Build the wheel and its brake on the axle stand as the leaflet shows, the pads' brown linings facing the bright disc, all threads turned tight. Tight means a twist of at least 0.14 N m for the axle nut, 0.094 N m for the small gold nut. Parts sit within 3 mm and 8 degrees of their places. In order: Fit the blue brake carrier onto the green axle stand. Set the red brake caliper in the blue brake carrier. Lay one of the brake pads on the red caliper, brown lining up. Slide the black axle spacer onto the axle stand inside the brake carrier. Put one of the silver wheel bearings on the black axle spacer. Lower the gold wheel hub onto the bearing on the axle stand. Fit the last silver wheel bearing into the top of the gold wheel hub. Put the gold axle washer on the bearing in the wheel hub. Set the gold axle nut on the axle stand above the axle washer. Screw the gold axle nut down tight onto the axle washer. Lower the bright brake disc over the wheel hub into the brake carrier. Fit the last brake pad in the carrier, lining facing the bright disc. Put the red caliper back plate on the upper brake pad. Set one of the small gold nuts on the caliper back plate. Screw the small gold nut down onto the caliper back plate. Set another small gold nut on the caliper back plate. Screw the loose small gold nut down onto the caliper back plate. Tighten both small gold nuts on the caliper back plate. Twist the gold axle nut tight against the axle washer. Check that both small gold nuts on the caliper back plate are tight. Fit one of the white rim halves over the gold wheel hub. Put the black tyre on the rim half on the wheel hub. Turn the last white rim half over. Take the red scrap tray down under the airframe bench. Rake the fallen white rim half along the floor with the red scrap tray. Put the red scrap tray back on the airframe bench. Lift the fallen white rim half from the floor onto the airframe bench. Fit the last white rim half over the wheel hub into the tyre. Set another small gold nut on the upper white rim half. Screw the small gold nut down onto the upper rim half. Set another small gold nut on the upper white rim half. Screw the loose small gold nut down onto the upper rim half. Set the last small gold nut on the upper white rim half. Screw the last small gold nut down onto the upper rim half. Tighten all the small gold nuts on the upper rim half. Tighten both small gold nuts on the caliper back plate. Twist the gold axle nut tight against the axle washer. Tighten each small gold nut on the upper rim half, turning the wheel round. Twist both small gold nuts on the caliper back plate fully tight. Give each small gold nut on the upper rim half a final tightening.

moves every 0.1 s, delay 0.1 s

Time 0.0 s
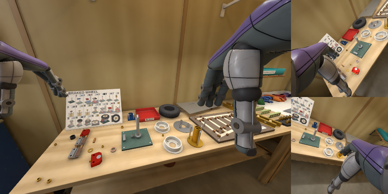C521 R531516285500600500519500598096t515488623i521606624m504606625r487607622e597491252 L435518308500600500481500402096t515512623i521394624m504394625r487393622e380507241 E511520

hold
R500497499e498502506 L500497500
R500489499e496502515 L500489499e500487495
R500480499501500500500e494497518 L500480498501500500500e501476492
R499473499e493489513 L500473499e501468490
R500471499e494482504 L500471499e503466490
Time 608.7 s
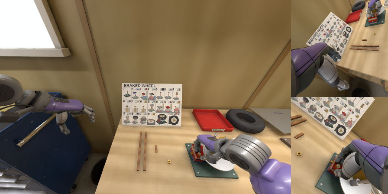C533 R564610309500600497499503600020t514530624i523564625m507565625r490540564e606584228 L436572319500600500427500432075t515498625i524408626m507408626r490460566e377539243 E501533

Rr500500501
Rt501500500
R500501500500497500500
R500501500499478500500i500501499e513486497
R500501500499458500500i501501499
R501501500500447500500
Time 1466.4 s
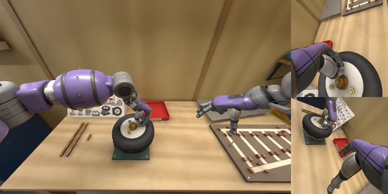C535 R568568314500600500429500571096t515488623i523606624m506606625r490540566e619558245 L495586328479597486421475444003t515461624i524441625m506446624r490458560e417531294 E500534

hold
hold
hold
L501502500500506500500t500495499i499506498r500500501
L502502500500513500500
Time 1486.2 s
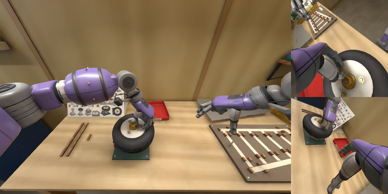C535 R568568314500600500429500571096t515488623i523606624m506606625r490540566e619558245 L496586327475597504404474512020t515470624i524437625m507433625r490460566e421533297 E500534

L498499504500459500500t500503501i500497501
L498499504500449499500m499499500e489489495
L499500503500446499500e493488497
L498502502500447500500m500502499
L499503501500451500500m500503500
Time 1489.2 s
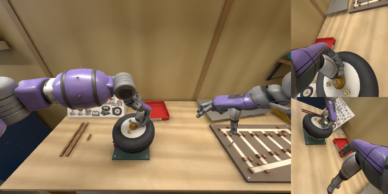C535 R568567314500600500429500571096t515488623i523606624m506606625r490540566e620558245 L496586328480597485424474440000t516459623i524443625m505454620r490459557e417528295 E500534

L502501500500549500500i497518492m500503499
L502501502500533500500t502479489r499499499
Li498516493
Li494513494
hold
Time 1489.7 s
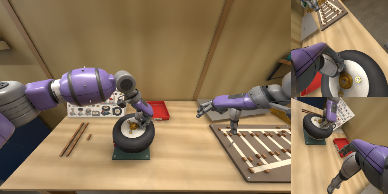C535 R568567314500600500429500571096t515488623i523606624m506606625r490540566e620558245 L496586327474597497404474490000t518450620i527449624m505461617r489457556e419531296 E500534

L502501502500499500500
L502501502500497500500i495514493
hold
Lt502483490i496514494m500498502r500499499
L501500501500500500500t501491494i498510496m500495504r500499498
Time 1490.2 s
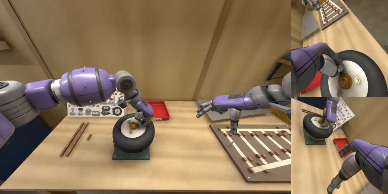C535 R568567314500600500429500571096t515488623i523606624m506606625r490540566e620558245 L496586327474596496404474488000t517450620i523446625m505461617r489457556e419531296 E500534

Lt500499498i500505498m500491506
Lt499508502i501501500m500488508r500499498
Lt498511503i501499501m500486508r500500501
L500501501r501501503
Lt498508502r501502504
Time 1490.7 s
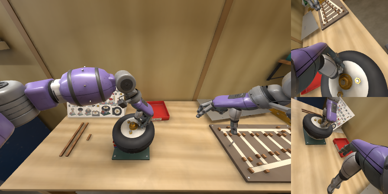C535 R568567314500600500429500571096t515488623i523606624m506606625r490540566e619558245 L496586327474596496404474488000t517454620i524445626m505459618r489456554e419531296 E500534

L500499501t497511502i500502500m500490507r500503511
L500495501t497508502i500504500
L500492501t497507502
L500491500t498504501r500500502
L500494500
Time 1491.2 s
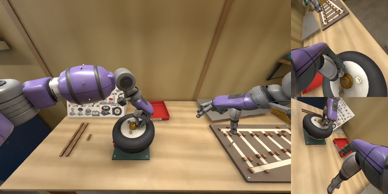C535 R568567314500600500429500571096t515488623i523606624m506606625r490540566e619558245 L496583327474596496404474488000t514464623i525448626m505451624r490460566e419530296 E500534

Lt500500501
Lt501502500i499502499
Lt501492497i498506497m500504497r500500498
Lt500500501i500494500m501493500r501500500
Lt500506502i501485502m501486501
Lt500510502i501485502m501485502r500500501
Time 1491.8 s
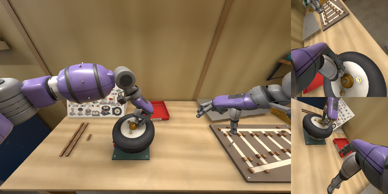C535 R568567314500600500429500571096t515488623i523606624m506606625r490540566e619558245 L496582327474596496404474488000t515462622i523451624m505450624r490460565e419530296 E500534

Lt500506501i500491500
hold
hold
hold
hold
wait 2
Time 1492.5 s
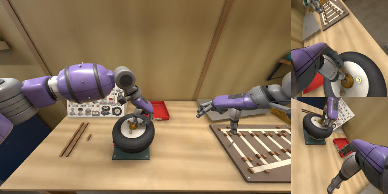C535 R568567314500600500429500571096t515488623i523606624m506606625r490540566e619558245 L496582327474596496404474488021t515471625i524436626m506435626r490460566e419530296 E500534

L500500501500493500500
L500501502500485500500
L500501502500481500500
L500502502500481500500
L500502503500481500500
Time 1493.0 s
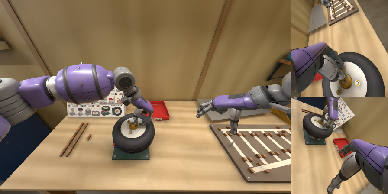C535 R568567314500600500429500571096t515488623i523606624m506606625r490540566e619558245 L496583328475596491409474469021t515471625i524436626m506435626r490460566e418529295 E500534

L500502502500481500500e498495499
L500501502501481500500
L499501502501481500500
L500502502500481500500
L500502502500481500500
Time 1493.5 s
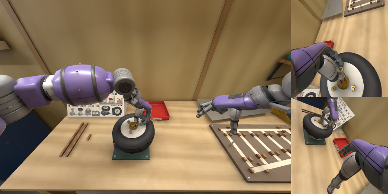C535 R568567314500600500429500571096t515488623i523606624m506606625r490540566e619558245 L496584329480597484425474439021t515471625i524436626m506435626r490460566e418527295 E500534

L500502502500482500500
L500501502500482500500
L500502502500481500500e503495501
L499502502500481500500
L499504502500486500500
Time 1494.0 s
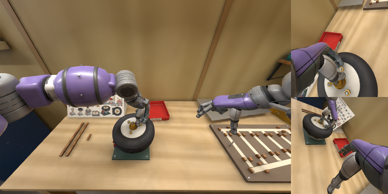C535 R568568314500600500429500571096t515488623i523606624m506606625r490540566e619558245 L496585329486597478449474418021t515471625i524436626m506435626r490460566e419527295 E500534

L500507501500491500500
L500506500
L500503499500499500500
Li500498500
Li500497501
Lt500496500i500501501m500503500
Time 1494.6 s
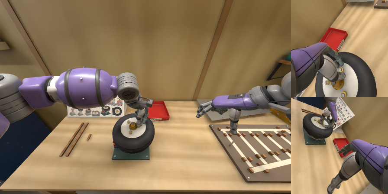C535 R568568314500600500429500571096t515488623i523606624m506606625r490540566e619558245 L496586330490597477459475412020t515471625i524437625m506436625r490460566e419527296 E500534

Lt500494500i500503501m500505500
Lt500494500i500505500m500505500
Lt500494500i500505500m500505500
Lt500495500i500505500m500505500
Lt500500499i500501500m500505500
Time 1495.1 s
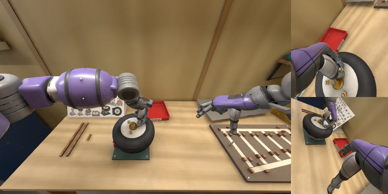C535 R568568314500600500429500571096t515488623i523606624m506606625r490540566e619558245 L496586330489597477459474412008t515465625i523443625m506442626r490460566e419527296 E500534

Lt501495498i500502499m500502499
Lt501489497i499504499m500505498r500500498
Lt501486496i499506498m500506497r500500497
L500500500500500500500t501490497i499504499m500505498r500500497
Lt501489496i499504498m500505497r500500497
